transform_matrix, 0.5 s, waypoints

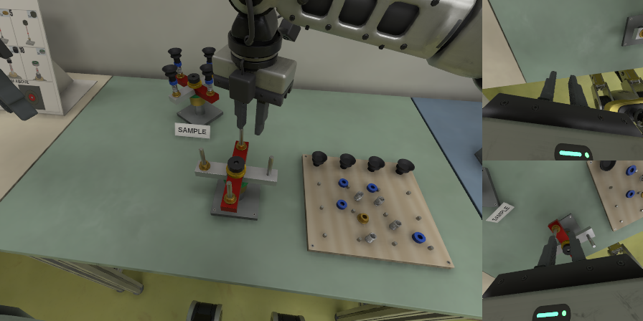R 418 29 974, 0 1 -100, -36 -93 -1, 25. L 330 350 1051, 0 0 -100, -38 -93 0, 25. Base. Camera 116 10 1244, 62 7 -78, 12 -99 0
right matrix: 0.933 -0.360 0.003 0.418 -0.360 -0.933 0.006 0.029 0.001 -0.007 -1.000 0.974; gripper: 0.025
left matrix: 0.926 -0.378 -0.001 0.330 -0.378 -0.926 0.000 0.350 0.000 0.001 -1.000 1.051; gripper: 0.025
base: 0.000 0.000 0.000

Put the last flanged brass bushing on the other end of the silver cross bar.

right matrix: 0.999 0.035 0.001 0.359 0.035 -0.999 -0.001 -0.150 0.001 0.001 -1.000 0.918
left matrix: 0.926 -0.378 0.000 0.330 -0.378 -0.926 0.001 0.349 0.000 -0.001 -1.000 1.052
